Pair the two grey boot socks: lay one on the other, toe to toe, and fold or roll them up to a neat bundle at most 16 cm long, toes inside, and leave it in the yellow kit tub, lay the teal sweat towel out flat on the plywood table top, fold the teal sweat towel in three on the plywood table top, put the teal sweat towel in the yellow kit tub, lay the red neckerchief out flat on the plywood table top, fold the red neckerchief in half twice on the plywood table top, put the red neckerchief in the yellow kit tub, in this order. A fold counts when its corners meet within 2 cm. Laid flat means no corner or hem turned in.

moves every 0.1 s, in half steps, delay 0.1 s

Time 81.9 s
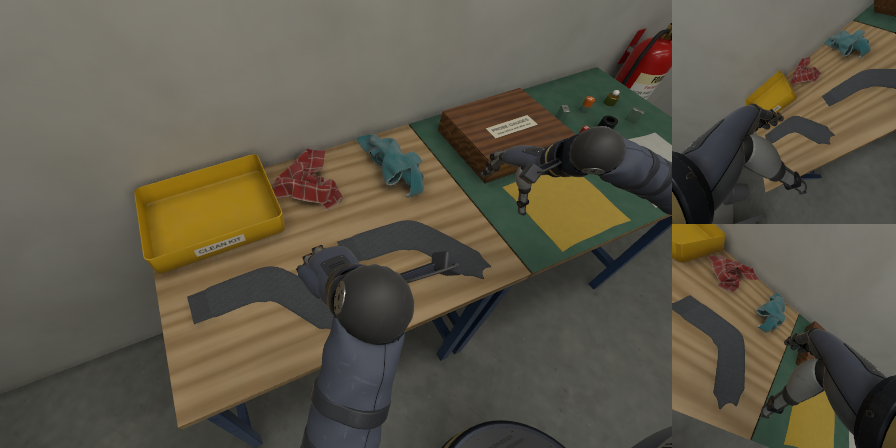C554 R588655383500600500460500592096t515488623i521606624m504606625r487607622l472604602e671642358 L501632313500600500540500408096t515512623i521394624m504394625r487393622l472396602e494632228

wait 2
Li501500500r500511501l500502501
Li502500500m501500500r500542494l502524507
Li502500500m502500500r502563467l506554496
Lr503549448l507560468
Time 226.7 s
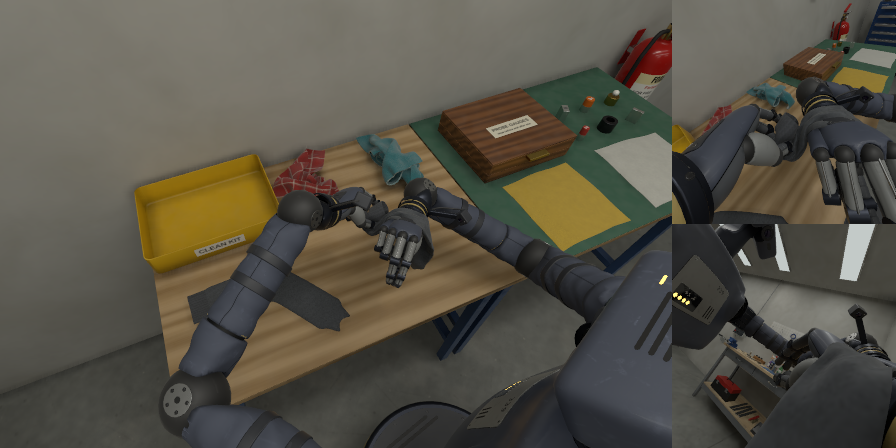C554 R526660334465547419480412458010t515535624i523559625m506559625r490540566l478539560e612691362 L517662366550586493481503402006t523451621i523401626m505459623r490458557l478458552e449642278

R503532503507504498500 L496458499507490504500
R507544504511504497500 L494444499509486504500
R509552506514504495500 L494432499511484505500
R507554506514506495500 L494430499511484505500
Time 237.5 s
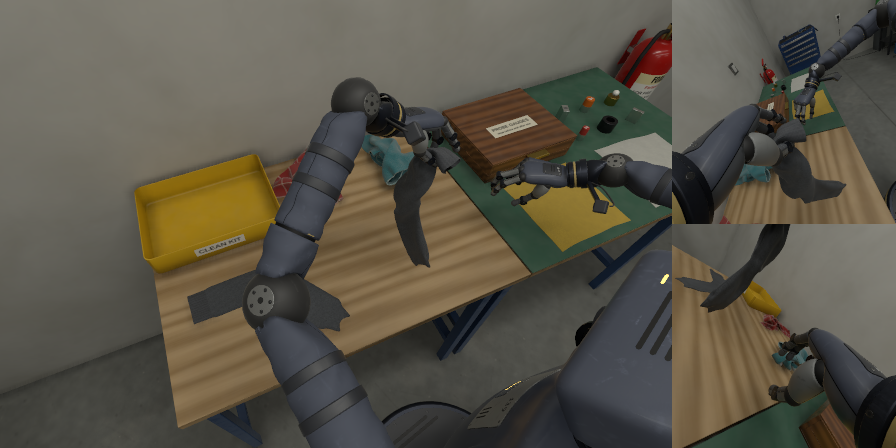C554 R605683403456589513415454525050t515515625i524579626m506580625r490540566l479539560e690631331 L547629379530595492418522447006t522452621i523402626m505459622r490458557l478458552e483623309

R514504503e500516498 L533508506500528506500t494500500l500500499e559472521
R512502503502496500500 L530508505499522504500t494498499i500502500m501500500e553476518
R508502502 L521506505499516504500t494499500e545478511
R506502501500498500500 L514506503501512502500t493504502i501494499m500498502e531486508
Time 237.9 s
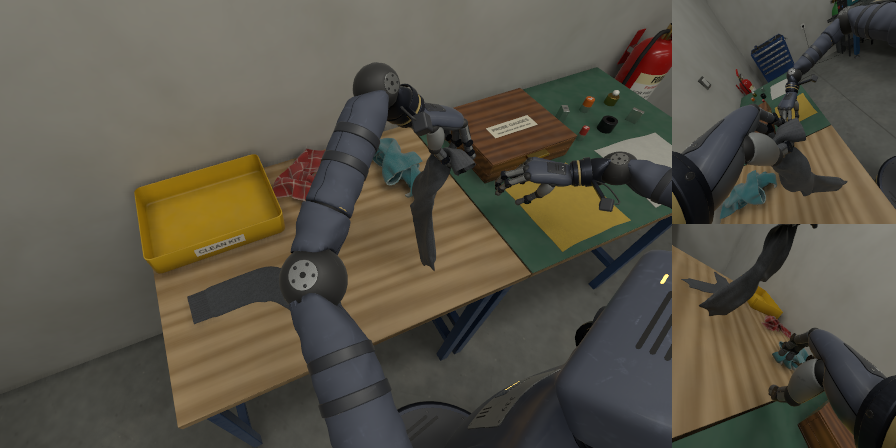C554 R608684404455588512414453522050t515515625i524579626m506580625r490540566l479539560e691633331 L554631381524596486409518464003t523451621i523407628m506459622r490457556l478458551e494617313

Lt492504501
L500500500500502500500m500498501l501500501
Li500497499r500500501
hold
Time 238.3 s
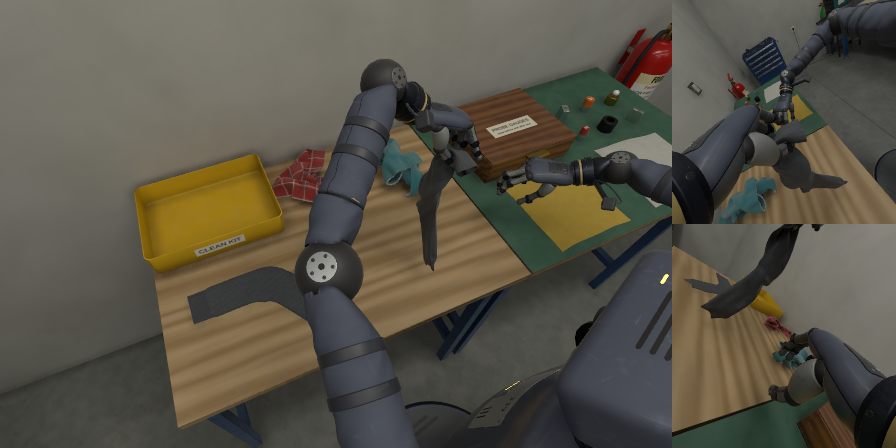C554 R608684404455588512414453522050t515515625i524579626m506580625r490540566l479539560e690633331 L555631381523596486407517468006t522453621i524403627m505460622r490457556l478458551e497616313

hold
hold
hold
hold
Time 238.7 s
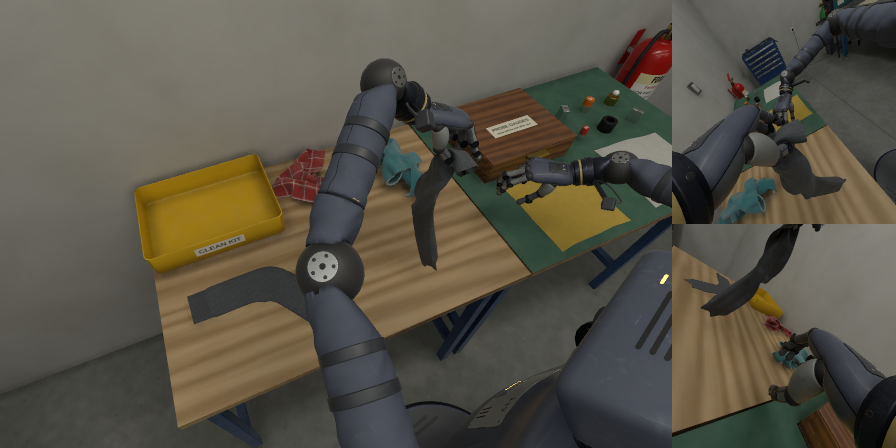C554 R608684404455589512414453522050t515515625i524579626m506580625r490540566l479539560e690633331 L555631381523596486407517468005t523453621i523405627m505460622r490457557l478458552e497616313

hold
hold
hold
hold
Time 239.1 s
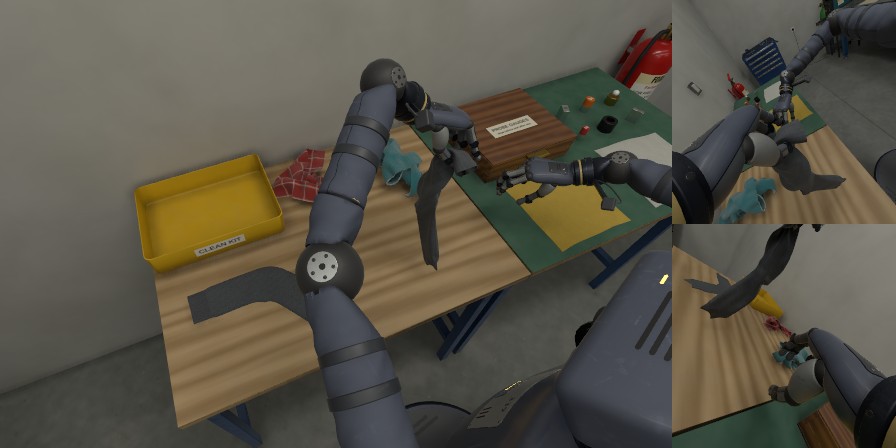C554 R608684404455589512414453522050t515515625i524579626m506580625r490540566l479539560e690633331 L555631381523596486407517467005t523453621i523405627m505460622r490457557l478458552e497616313

hold
hold
hold
hold
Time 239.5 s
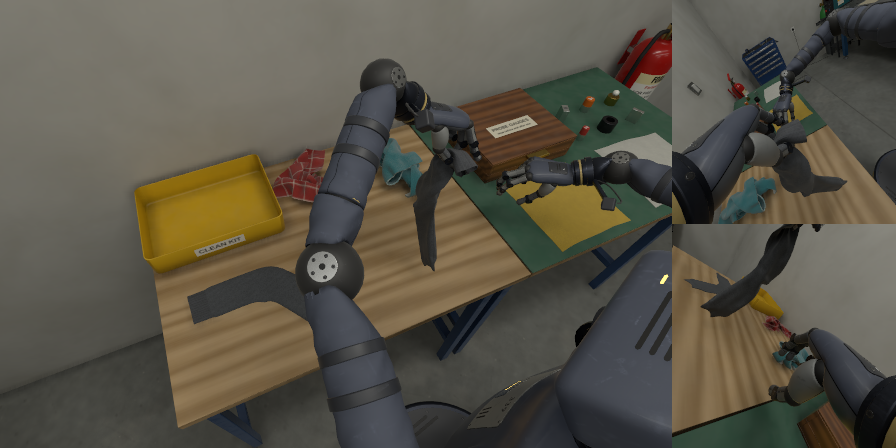C554 R608684404455589512414453522050t515515625i524579626m506580625r490540566l479539560e690633331 L555631381523596486407517467005t523453621i523405627m505460622r490457557l478458552e497616313

hold
hold
hold
hold
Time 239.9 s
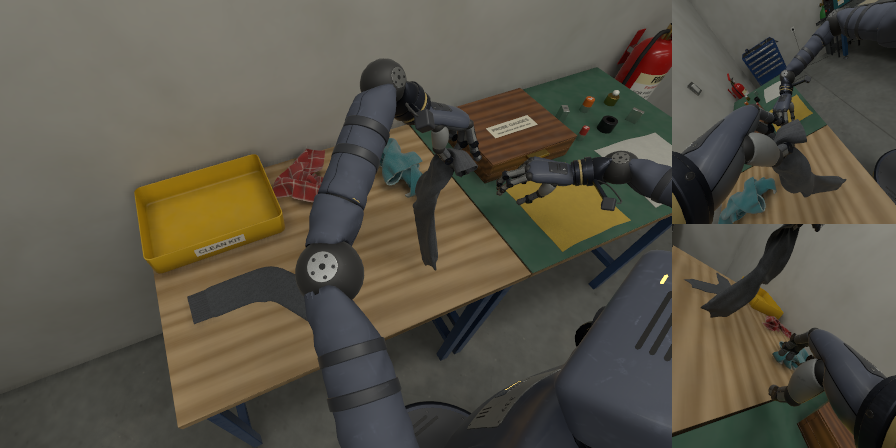C554 R608684404455589512414453522050t515515625i524579626m506580625r490540566l479539560e690633331 L555631381523596486407517467005t523453621i523405627m505460622r490457557l478458552e497616313

hold
hold
R493500496 L496500493500502500500
R482498491 L489498485500506500500e485494494
R467496485500502500500 L477498476500510500500e474490489
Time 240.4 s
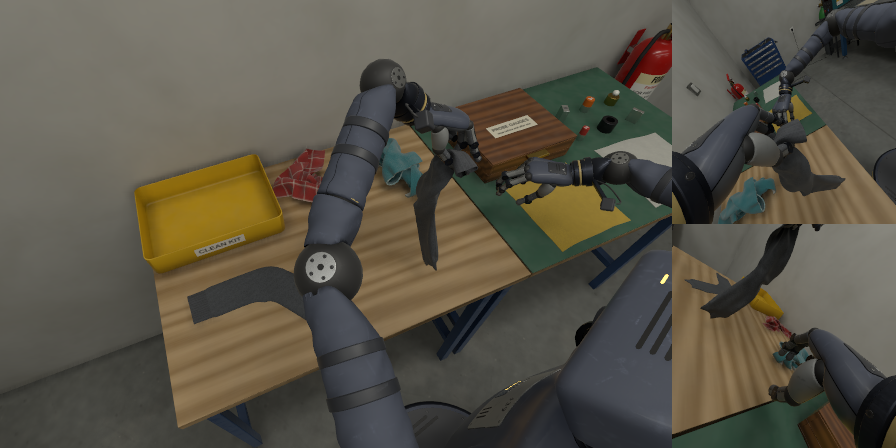C554 R607684403455588512414453522050t515515625i524579626m506580625r490540566l479539560e690633331 L554631380523596485406517469006t523453621i523405627m505460622r490457557l478458552e495616313

R455496480500504498500 L468498465500514500500e463490484
R442496475499506498500 L462500455500518500500e457498483
R433494471499506498500 L457500450500520500500t493502501e455506482
R431494470499506498500 L455500449500522500500e455510480
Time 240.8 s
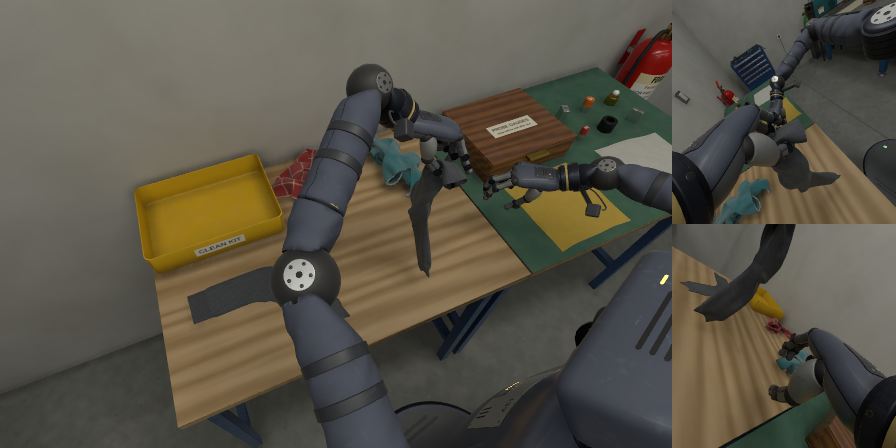C554 R595683398457589513414455525050t515515625i524579626m506580625r490540566l479539560e690632333 L546631371520596483403517481005t523453621i523404627m505460622r490457557l478458552e486616309

R431496470500506498500 L454498447498522500500t494500501i500498500m500498501r500500499e457508481
R431496470500506498500 L456500447498522500500t494499500i500499500l500500499e460508479
R434496469499506498500 L456500447500522500500t494498499m500499500
R439494472499506498500 L458500452500520500500t494497498i500502500m500501499
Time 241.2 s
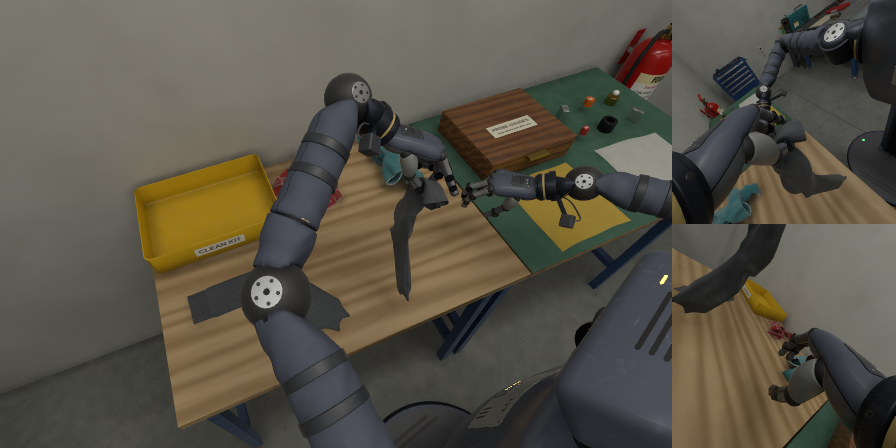C554 R581682392459590514415457529050t515515625i524579626m506580625r490540566l479539560e687630339 L537631360518596480402517497005t523451621i523403627m505459622r490457556l478458551e477618304

R442494475500506500500 L459500457498518500500t494496498
R452496479500504500500 L459504465498516501500i500502500
R463496482500504500500 L457506473500514502500t494498499i500499500
R476498490 L455510482500512500500t494500500i500498500m500499501r499500499
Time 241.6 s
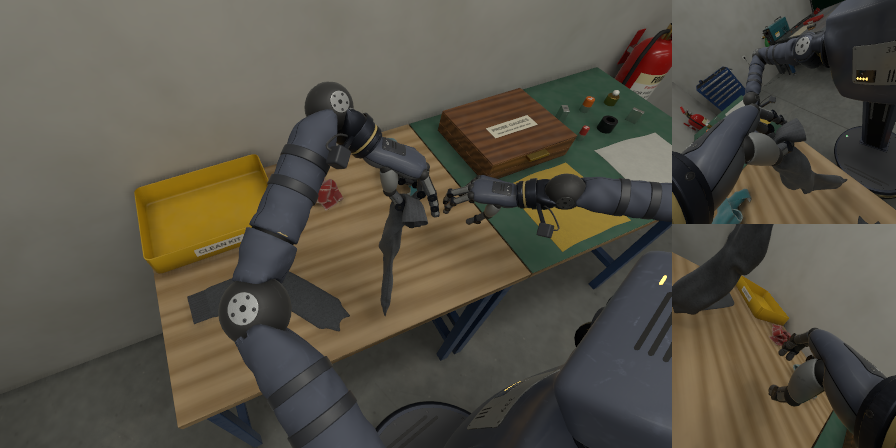C554 R570681387460591515415458532050t515515625i524579626m506580625r490540566l479539560e683633345 L528632352515596478402517509004t523451621i523405627m505460622r490457556l478458551e471620301

R487498495500502500500 L453514490498510500500t493504501i500496499m500497501e486506490
R496500499 L452516496498506500500r499500500e486504490
L452516500500504500500m501497502r500500501l500500501
R500500500 L456522501
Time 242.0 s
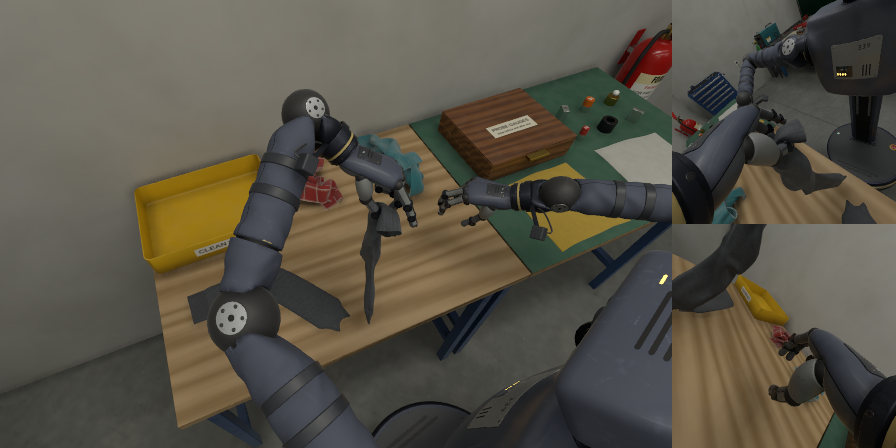C554 R569681386460591515415458533050t515515625i524579626m506580625r490540566l479539560e682634346 L517635350514596477403518514006t522452621i523402626m505460621r489457556l478458551e468622299

L458524502500502502500
L458526502500502502500
L458528502
L456526503
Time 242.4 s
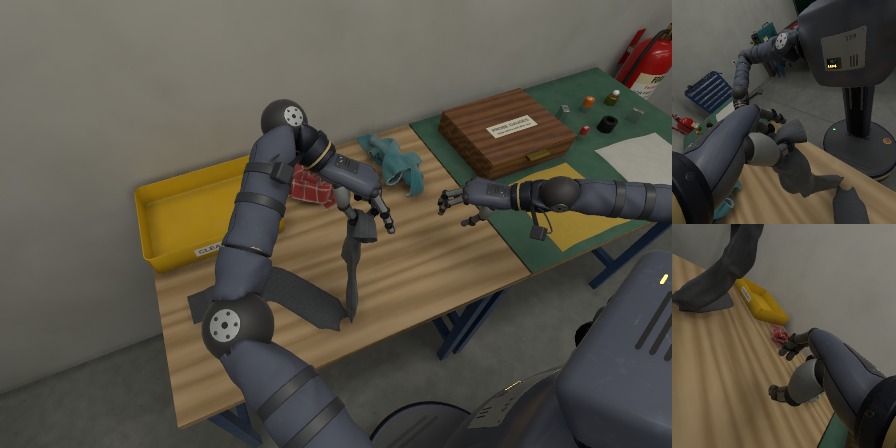C554 R569681386460591515415458533050t515515625i524579626m506580625r490540566l479539560e682634346 L508641351513596477403517515007t523452621i523401626m506460622r490457557l478458552e465625297

R498500500 L456524503
R493500494500498500500 L456524501500498500500
R486500490 L456524501498496500500
R475502483499494498500 L456526501499494498500e488510491
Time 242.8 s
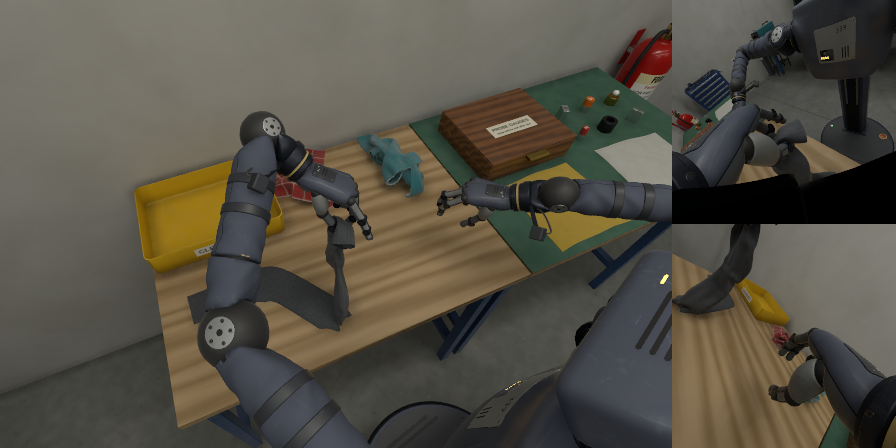C554 R567681385460591515415458532050t515515625i524579626m506580625r490540566l479539560e682635347 L499646351514596476402518513007t523452621i523401626m506460622r490457557l478458552e463628296

R465504477499492496500 L456528503497490497500e488508491
R455504472499490498500 L456528503497488497500
R452504469499490498500 L458528502497486497500
R450504469500490498500 L458530502495486497500
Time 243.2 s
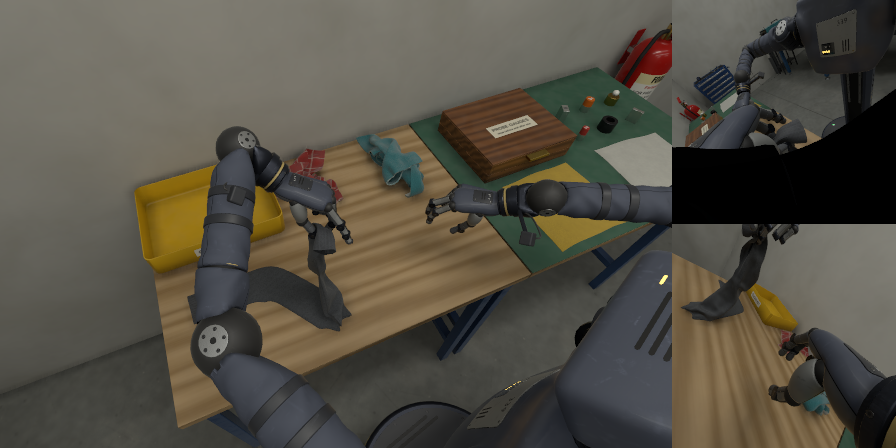C554 R559682380462592511412460526050t515515625i524579626m506580625r490540566l479539560e677641353 L490652352519595475402520504007t523452621i523401626m506460622r490457557l478458552e460631293

R450504469500490498500 L458530502495486497500
R454504470499490498500e461544531 L458530502495484497500
R459504473499490498500 L458530502495482495500
R469504478500492498500 L458530502493478494500
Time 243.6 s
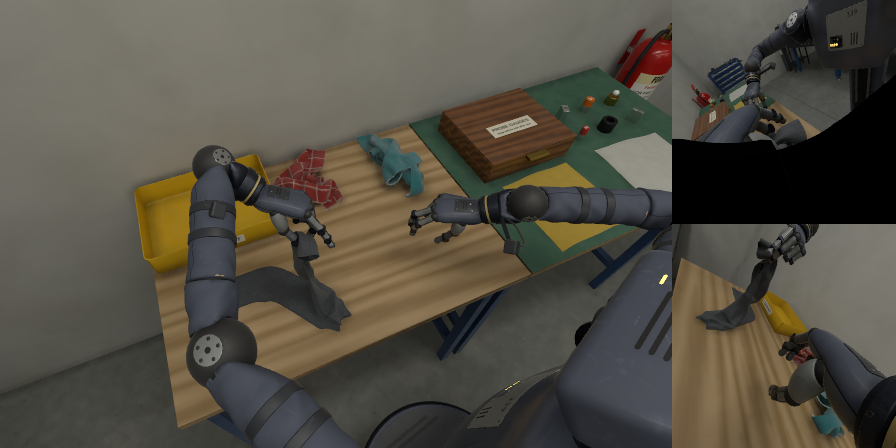C554 R549683373463592508410462520050t515515625i524579626m506580625r490540566l479539560e669650360 L481659352525593474403523492007t523452621i523401626m506460622r490457557l478458552e458635291

R479502486500496498500 L461530500491474494500
R488500491 L461528500492470492500
L463530501490468491500
L463530501490466491500
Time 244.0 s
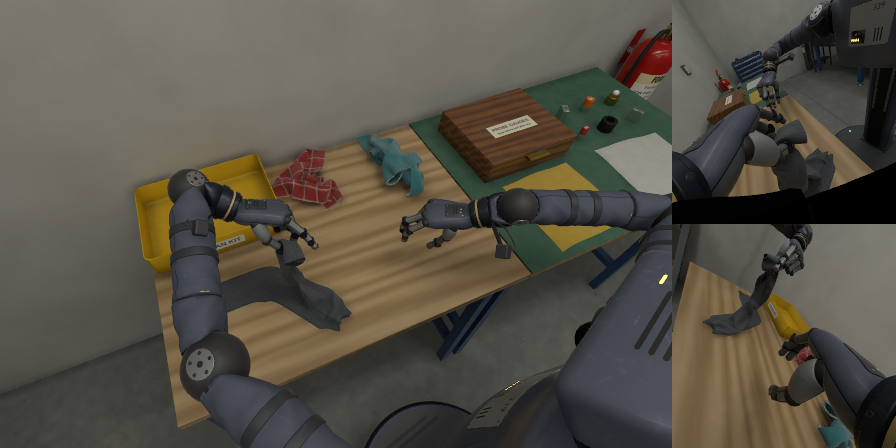C554 R546684371463593507409463518050t515515625i524579626m506580625r490540566l479539560e665653362 L473665352536590474409528470007t523453621i523401626m506459622r490457557l478458552e455639287

L463530501490464489500e477520467
L463530499490464489500
L463532499488466491500
L463530499488466491500t493502501
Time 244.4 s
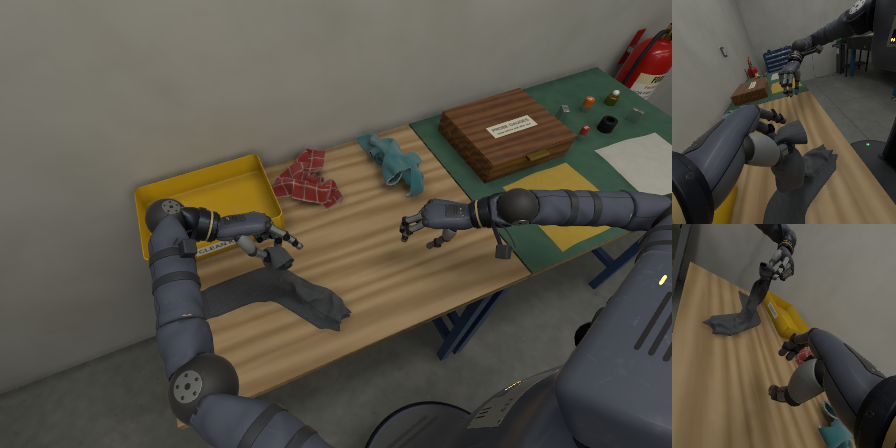C554 R546684371463593507409463518050t515515625i524579626m506580625r490540566l479539560e666653362 L465671352549585478422531445008t523453621i523401626m506459622r490457557l478458552e451644281

L463530501490464491500
L463530499490464491500
L463532499490466489500
L465532499490466489500m500498501
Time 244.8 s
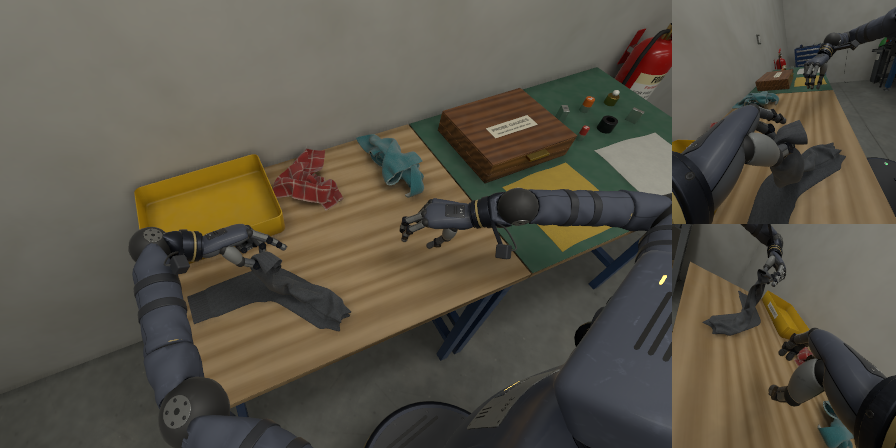C554 R546684371463593507409462518050t515515625i524579626m506580625r490540566l479539560e666653362 L458678353560579486442530425008t523453622i523401626m506459623r490457557l478458552e448649274

L467532500488464491500
L468532498488464491500e483512461
L468532498490466489500
L468532498490466489500
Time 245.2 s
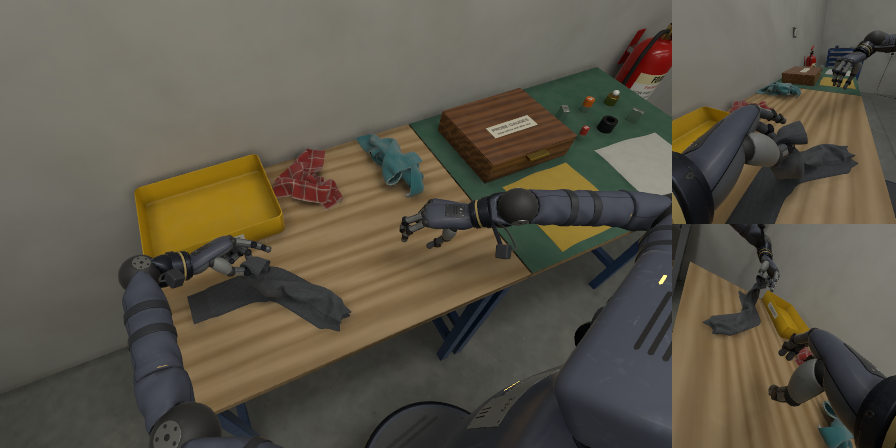C554 R546684371463593507409462518050t515515625i524579626m506580625r490540566l479539560e666652362 L451685353568573496465527410008t522453622i523401626m505459622r490457557l478458552e445653266

L468532498490464491500
L468532498488464491500
L470532496488466491500e494524466
L469532498490466491500
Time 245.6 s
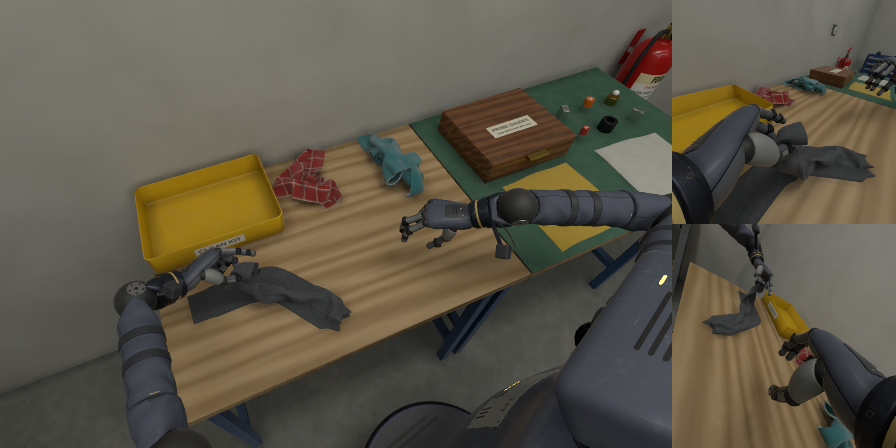C554 R546684371463593507409463518050t515515625i524579626m506580625r490540566l479539560e666652362 L444691353573568508492520402009t522454622i523401626m505459622r490457557l478458552e443657258

L468534498490466491500
L468534498490468491500
L470536496492470492500
L469538498492472492500
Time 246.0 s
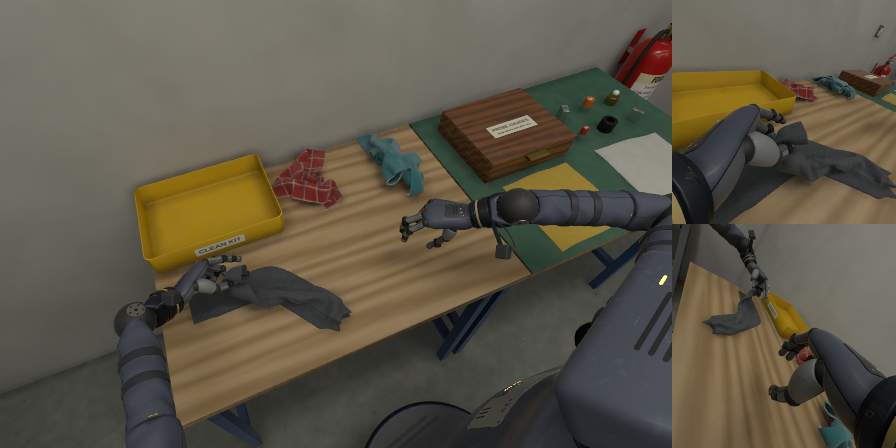C554 R546684371463593507409463518050t515515625i524579626m506580625r490540566l479539560e666653362 L438699353574564521516513402009t522454622i523401626m505459623r490457557l478458552e443661252

L469538498491474494500
L471536499493476494500
L476532498493480494500
L482524499495486497500
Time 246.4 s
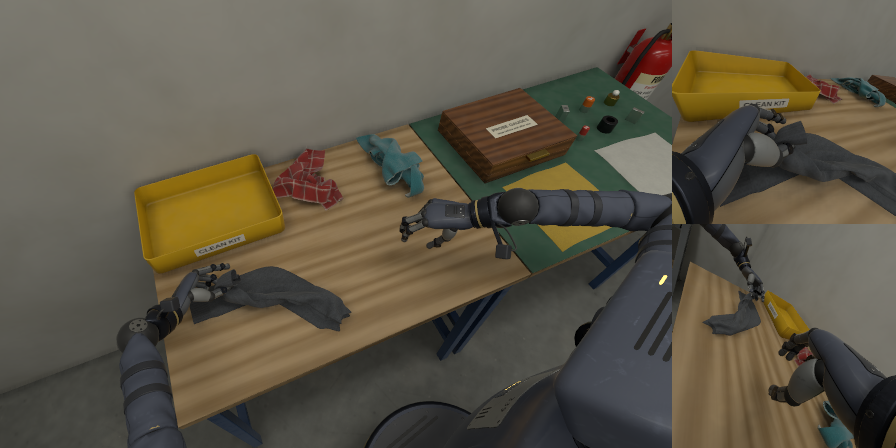C554 R546684371463593507409463518050t515515625i524579626m506580625r490540566l479539560e666653362 L431706353573562530534506406009t522454622i523401626m505459623r490457557l478458552e443663249

R500500500 L488516499496490499500
L494510500
L498502500500498500500
hold
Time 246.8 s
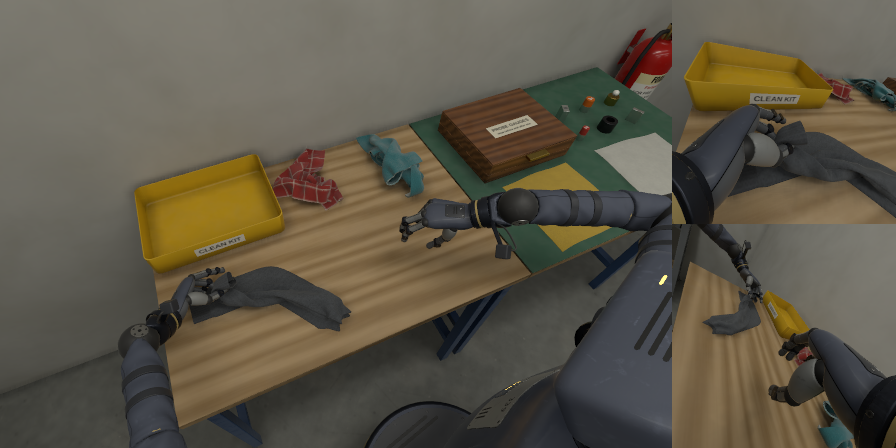C554 R546684371463593507409463518050t515515625i524579626m506580625r490540566l479539560e666653362 L430709353572562532538504408009t522454622i523401626m505459623r490457557l478458552e444664249

hold
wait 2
L504494501502504500500
L510486501501508502500
L520474501503512503500
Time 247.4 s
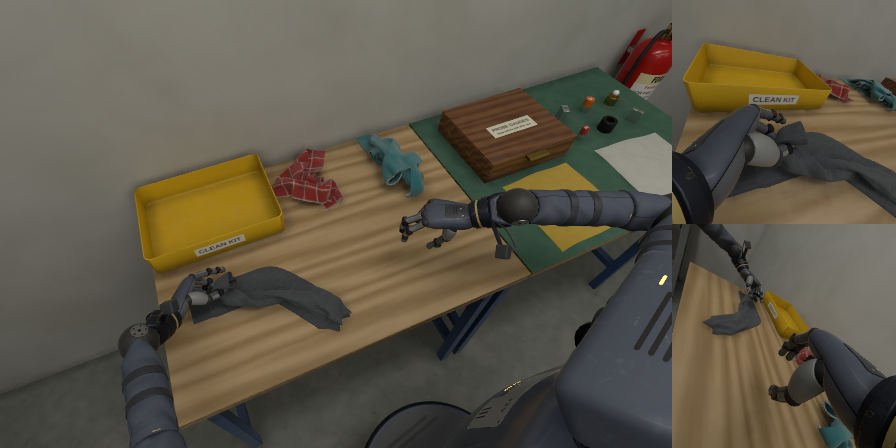C554 R546684371463593507409463518050t515515625i524579626m506580625r490540566l479539560e666653362 L431707353572562531535505407009t522454622i523401626m505459623r490457557l478458552e444664249

L529464499505518505500
L537454499509524506500e494480500
L541450500509526506500
L541452502508530508500
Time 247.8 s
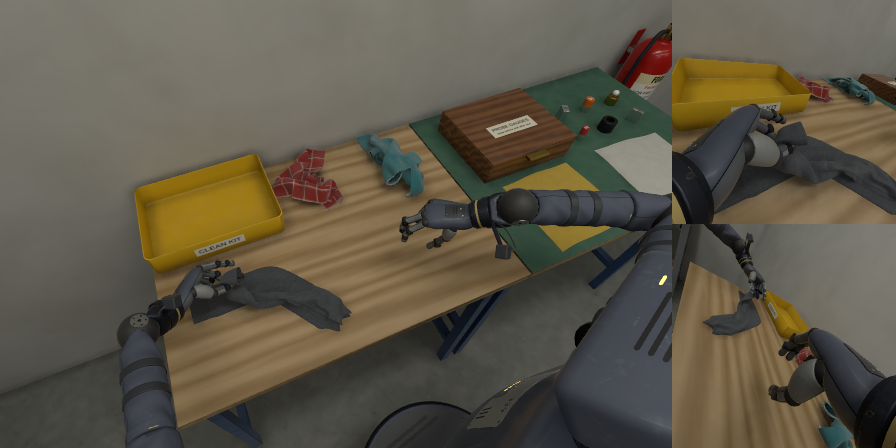C554 R546684371463593507409463518050t515515625i524579626m506580625r490540566l479539560e666653362 L438698353573564523520512403009t522454622i523401626m505459623r490457557l478458552e442660249

L539456502510532509500t494500500
L535462501510532509500t494501500
L532466502510532509500
L532466502510534509500
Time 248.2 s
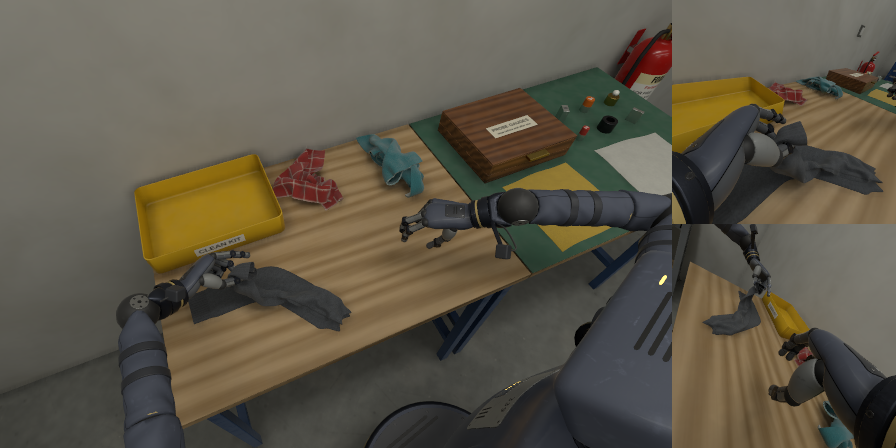C554 R546684371463593507409463518050t515515625i524579626m506580625r490540566l479539560e666653362 L446690353573568510496519402009t522454622i523401626m505459622r490457557l478458552e443658254

L532466502512534509500
L532468502512534509500
L532466502510534509500
L533466500510534509500
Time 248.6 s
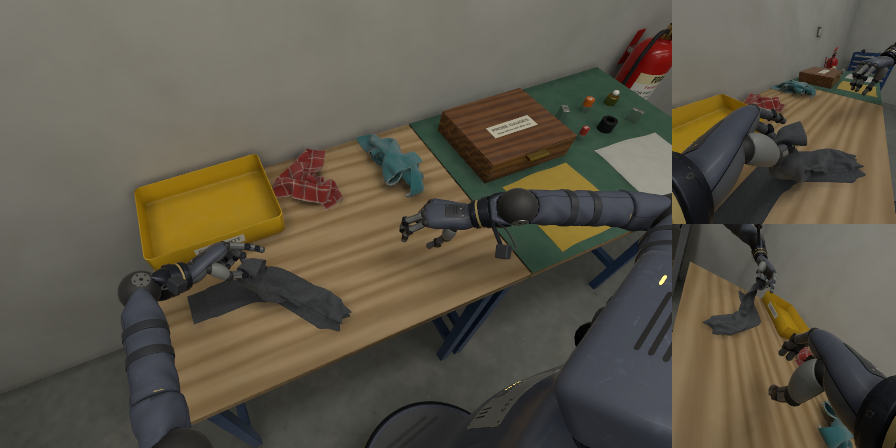C554 R546684371463593507409463518050t515515625i524579626m506580625r490540566l479539560e666653362 L453683353569573498470526408008t522454622i523401626m505459622r490457557l478458552e444655262

L533466500510534509500e509478537
L535468501510534509500e509474537
L534466503510534509500
L535468501510534509500
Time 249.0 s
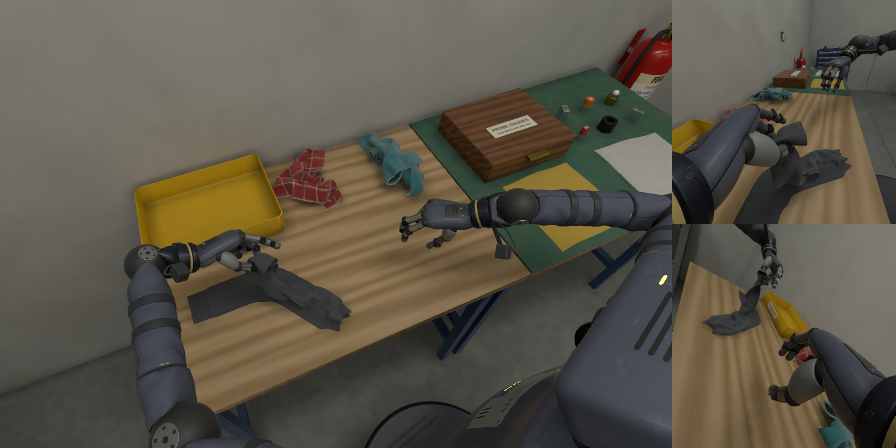C554 R546684371463593507409463518050t515515625i524579626m506580625r490540566l479539560e666653362 L460676352562578488446530421008t522454621i523401626m505459622r490457557l478458552e446651270

L535468501510534509500
L537468501512534509500
L539468500512532511500
L539470500510532511500
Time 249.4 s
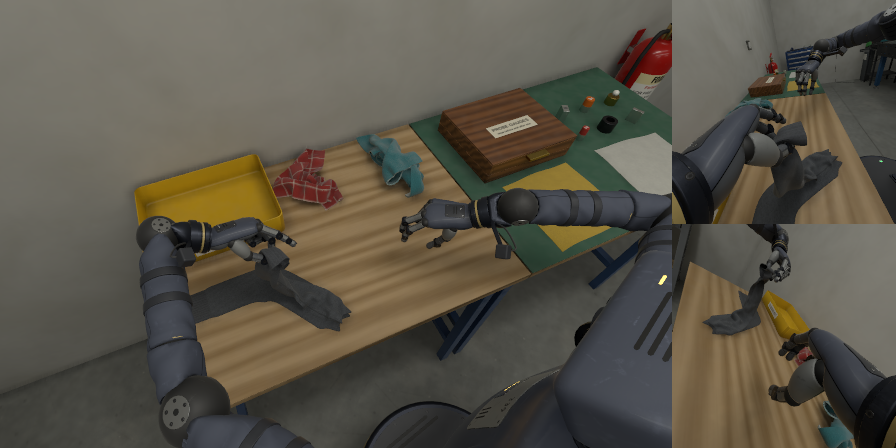C554 R546684371463593507409463518050t515515625i524579626m506580625r490540566l479539560e666653362 L467670352552583480427531439008t522453621i523401626m505459622r490457557l478458552e449647277

L537468499510534509500
L537468499510534509500
L537470499510534509500
L539470500510534509500
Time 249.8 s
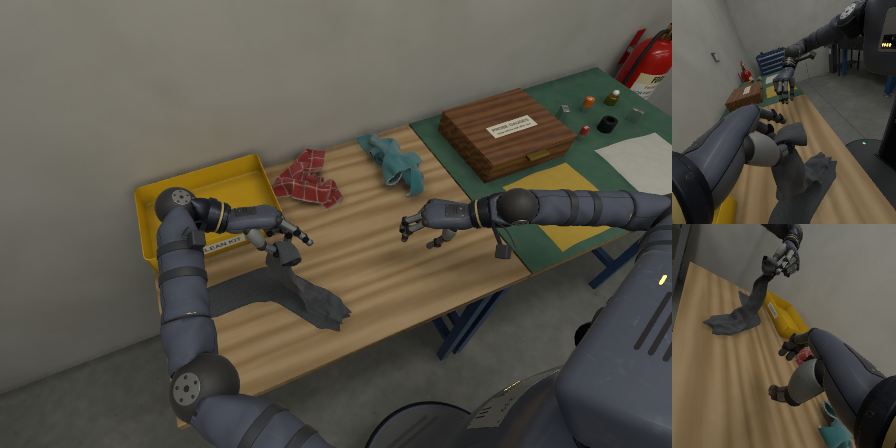C554 R546684371463593507409463518050t515515625i524579626m506580625r490540566l479539560e666653362 L475663352540588475412529462008t522453621i523401626m505459622r490457557l478458552e453642284

L539468500510534509500e522470528
L540468498510532509500
L540470498510528509500
L542470498508526508500
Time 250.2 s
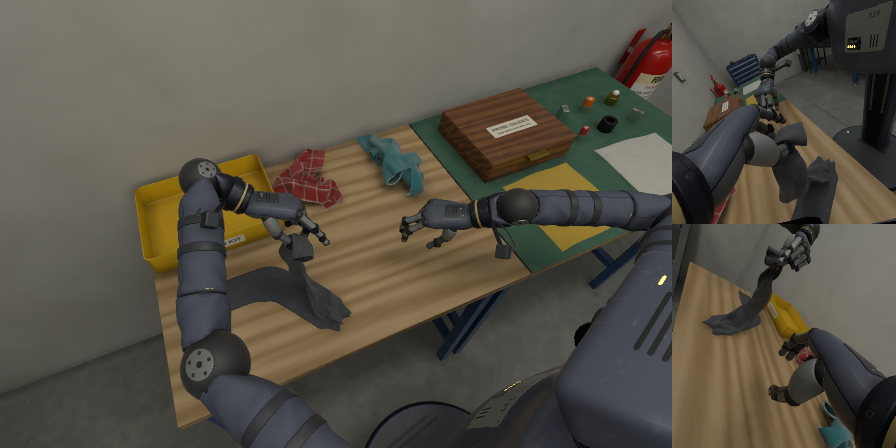C554 R546684371463593507409463518050t515515625i524579626m506580625r490540566l479539560e666653362 L483657352528593474404525486008t522453621i523401626m505459622r490457557l478458552e457637290

L544470499507522506500
L544468497505518505500
L544470497505516505500
L544470497505516503500
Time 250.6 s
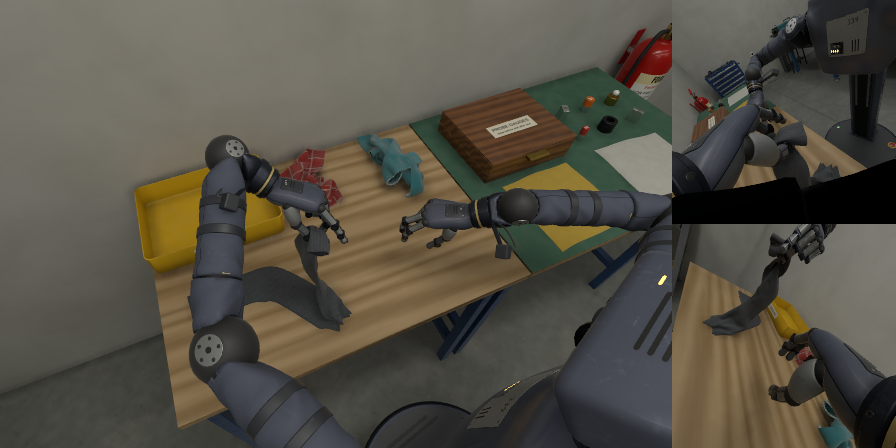C554 R546684371463593507409463518050t515515625i524579626m506580625r490540566l479539560e666653362 L492651352520595475402521501008t522453621i523401626m505459622r490457557l478458552e460633293

L546470497505516503500
L542474498503514503500e515478512
L533478498503512503500
L523484498503508503500
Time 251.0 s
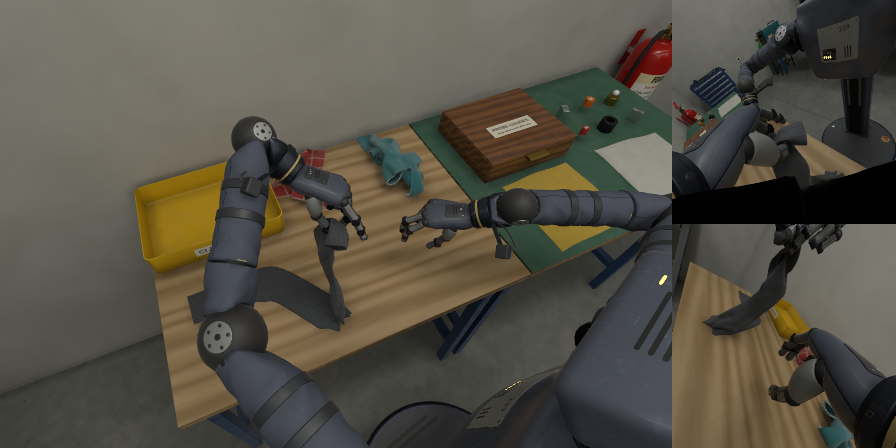C554 R546684371463593507409463518050t515515625i524579626m506580625r490540566l479539560e666652362 L500645351515596476402518512008t522453621i523401626m505459622r490457557l478458552e464629296

L515490498502504500500
L506494500500502500500
hold
hold
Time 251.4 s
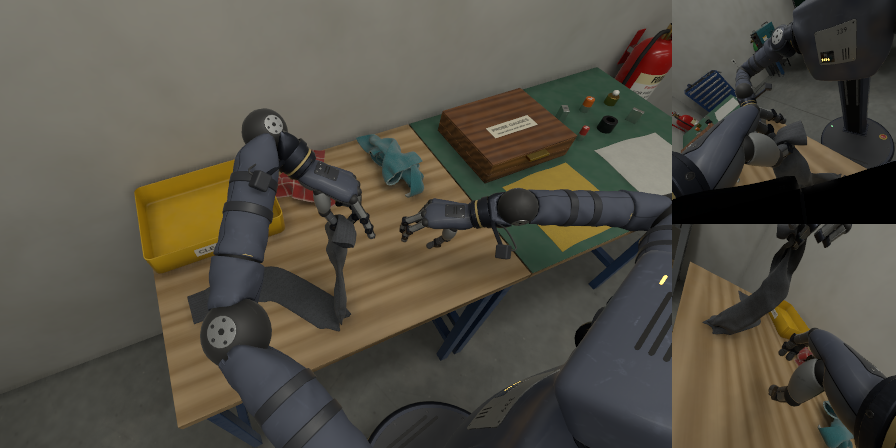C554 R546684371463593507409463518050t515515625i524579626m506580625r490540566l479539560e666653362 L502644351513596477403517515008t522453621i523401626m505459622r490457557l478458552e465628297

L500500498
hold
hold
hold
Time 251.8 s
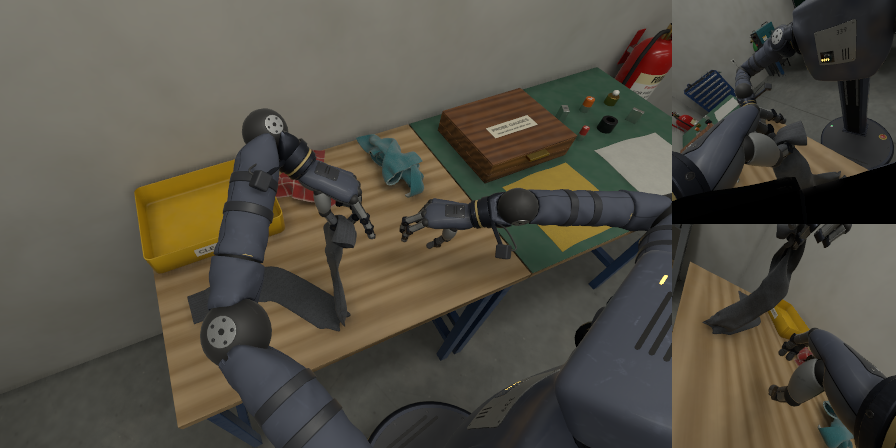C554 R546684371463593507409463518050t515515625i524579626m506580625r490540566l479539560e666653362 L502644351513596477403517515008t522453621i523401626m505459622r490457557l478458552e464628297

hold
hold
L500500500
hold
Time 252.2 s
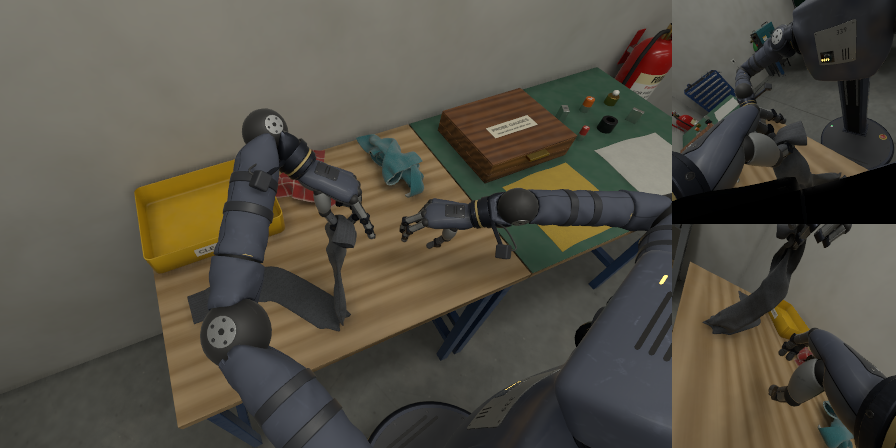C554 R546684371463593507409463518050t515515625i524579626m506580625r490540566l479539560e666653362 L502644351513596477403517515008t522453621i523401626m505459622r490457557l478458552e464628297

hold
hold
hold
hold
hold
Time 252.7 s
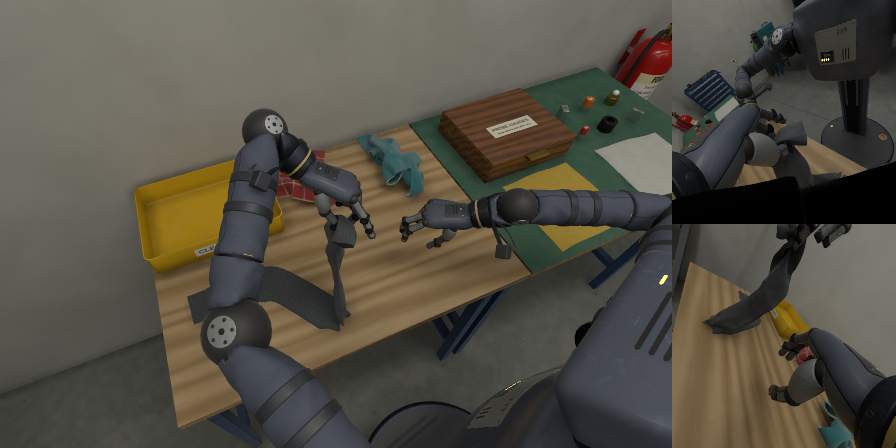C554 R546684371463593507409463518050t515515625i524579626m506580625r490540566l479539560e666653362 L502644351513596477403517515008t522453621i523401626m505459622r490457557l478458552e465628297

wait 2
L496502501504500499500
L489506501507498498500
L481514503512496495500
L472520505517496492500
L466524506518496492500
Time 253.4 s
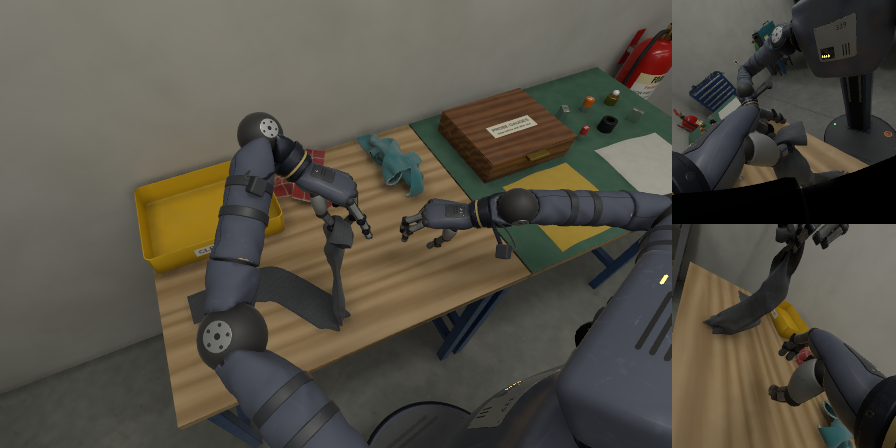C554 R546684371463593507409462518050t515515625i524579626m506580625r490540566l479539560e666653362 L500646352516597483403519514008t522453621i523401626m505459622r490457557l478458552e461631294

L463528509520494493500
L462530511518494494500
L462530513514496495500
L463530515511496497500
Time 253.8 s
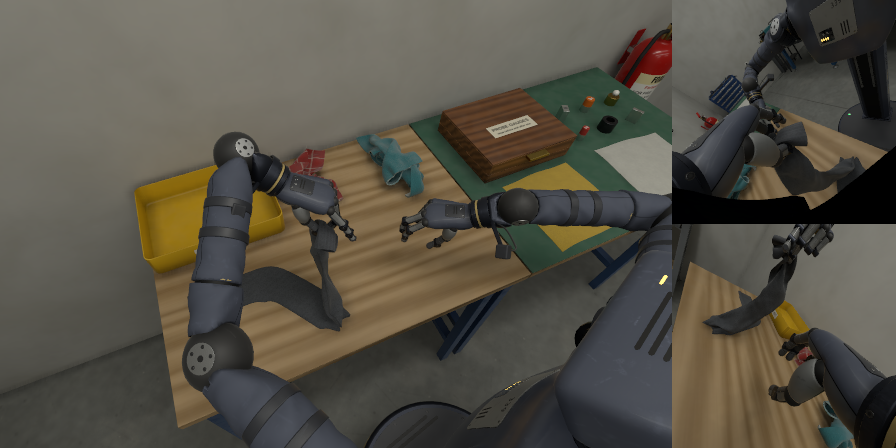C554 R546684371463593507409463518050t515515625i524579626m506580625r490540566l479539560e666652362 L492652355521598497403522513008t522453621i523401626m505459622r490457557l478458552e457636289

L463530515511496497500
L464530513511496497500
L462530513511496497500
L462530513511494497500
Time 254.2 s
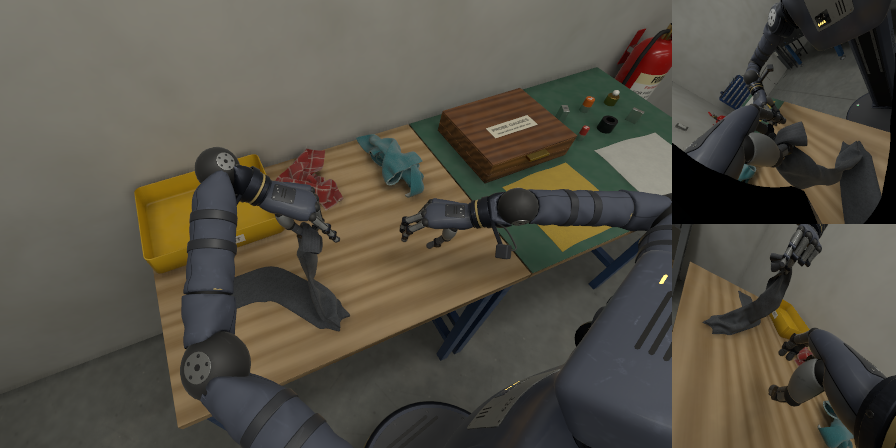C554 R546684371463593507409463518050t515515625i524579626m506580625r490540566l479539560e666652362 L484658358524597506404523512008t522453621i523401626m505459622r490457557l478458552e456639288

L464532513511494499500
L464532511510492501500e490506489
L465532510508490500500
L463532509508490500500
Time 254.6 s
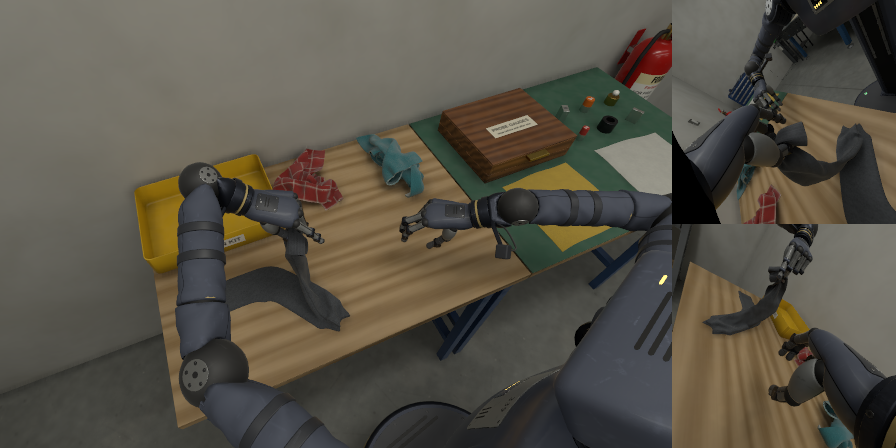C554 R546684371463593507409463518050t515515625i524579626m506580625r490540566l479539560e666652362 L476665361525596514403524509008t522453621i523401626m505459622r490457557l478458552e454641286

L463532507506490500500
L465532510506490500500
L465532510508490500500
L463532509508490502500
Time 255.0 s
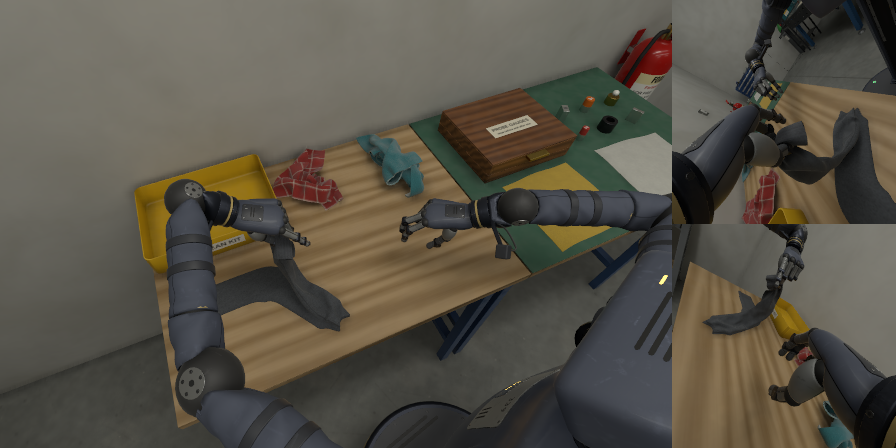C554 R546684371463593507409463518050t515515625i524579626m506580625r490540566l479539560e666652362 L468672363524595521403524503008t522453621i523401626m505459623r490457557l478458552e453645284

L463532507506490501500
L464532505506488501500
L464534503504488501500
L463534499504488501500
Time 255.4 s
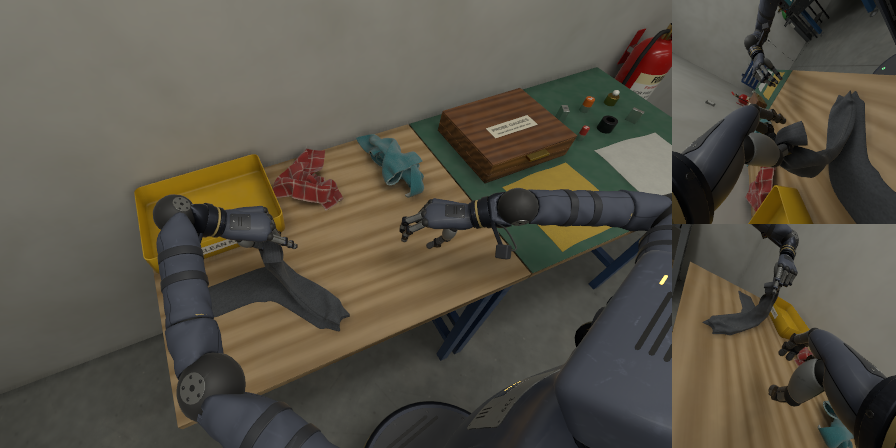C554 R546684371463593507409463518050t515515625i524579626m506580625r490540566l479539560e666652362 L460679365521594527403523496008t522453621i523401626m505459623r490457557l478458552e453648283

L466534495503490503500
L465534493501490504500
L465532493501488504500
L465532491501488502500
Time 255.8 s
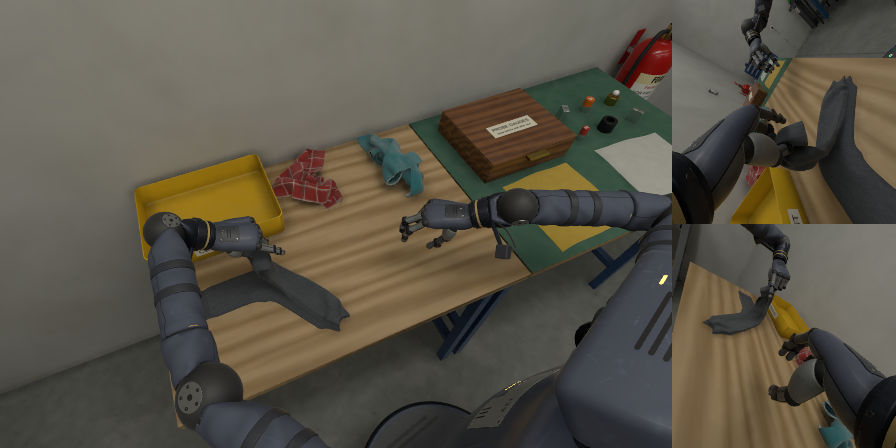C554 R546684371463593507409463518050t515515625i524579626m506580625r490540566l479539560e666652362 L452687364517594530403521488008t522453621i523401626m505459623r490457557l478458552e452650280

L465534491500488502500
L465534491499488504500
L467534492501488504500
L468534490500490502500
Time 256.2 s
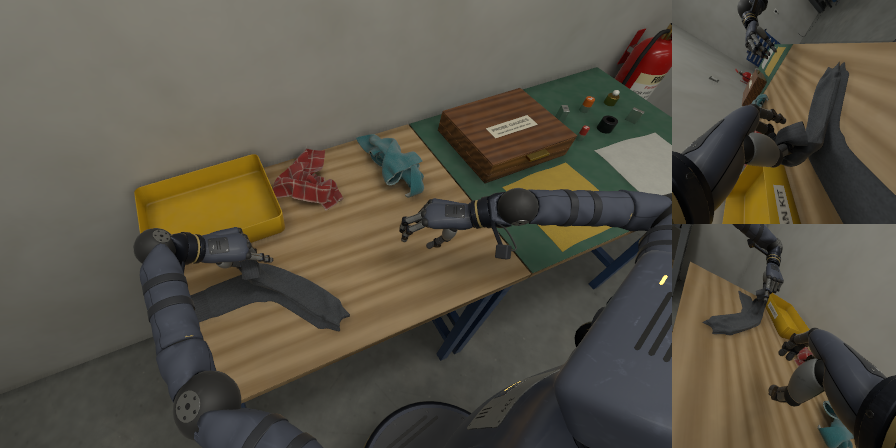C554 R546684371463593507409463518050t515515625i524579626m506580625r490540566l479539560e666652362 L445694362512594531404519480008t522453621i523401626m505459623r490457557l478458552e451653277

L466534487500492502500
L469534486498492501500
L467534483498494501500
L468532481498494501500
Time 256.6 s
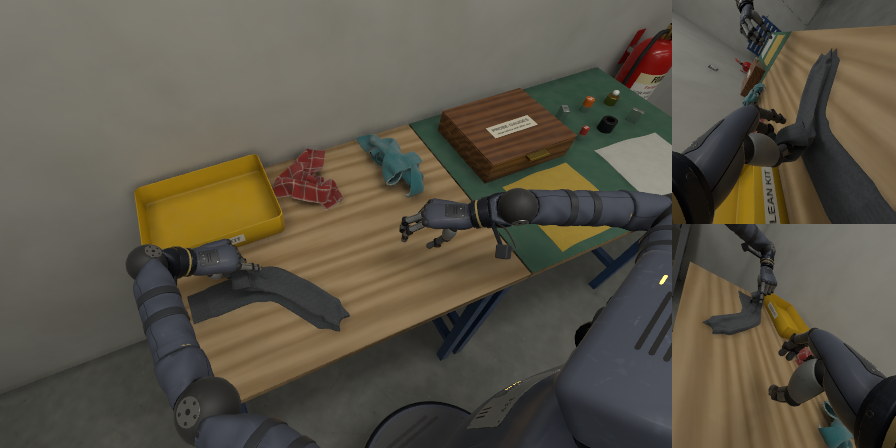C554 R546684371463593507409463518050t515515625i524579626m506580625r490540566l479539560e666652362 L437701359510595531405518473008t522453621i523401626m505458623r490457557l478458552e451655277

L470532482498494501500
L471530482498496501500
L477524486498496500500
L484516492498496500500
